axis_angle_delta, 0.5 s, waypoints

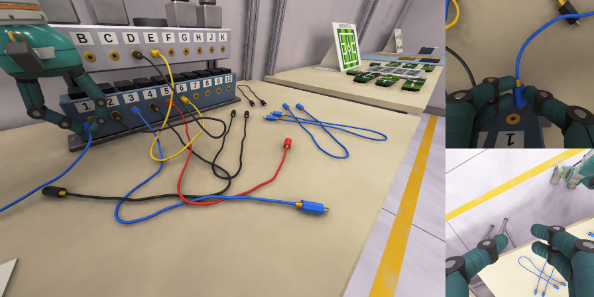R 268 -451 307, -1 0 -100, -29 96 1, 26, tips 0 -22 145, 12 21 146, -12 21 147. L 460 254 65, 4 -4 -100, -53 85 -5, 7, tips 0 12 144, 12 -12 146, -12 -12 146. Base. Head 0 36. Camera 196 0 200, 81 0 -58, 0 -100 0

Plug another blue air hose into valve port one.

right thumb: 0.0 0.0 0.0; index: 0.0 -0.1 0.0; middle: 0.0 0.0 0.0
left position: 1.3 -0.2 0.0; rotation: -0.01 0.02 -1.00 1.3; gripper: 0.0; thumb: 0.0 -1.2 -0.5; index: 0.0 0.9 -0.3; middle: 0.0 1.0 -0.4
base: 0.0 0.0 0.0
